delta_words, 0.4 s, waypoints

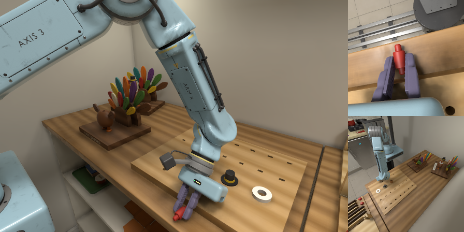R 9 347 312, -44 77 -46, -72 0 70, 17. Base. Camera 363, -1 38 93, 100 1 0

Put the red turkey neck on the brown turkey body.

R left 8 up 47 away 11 tipaway 1 cw 2 tipright 1 close 17 B500500500
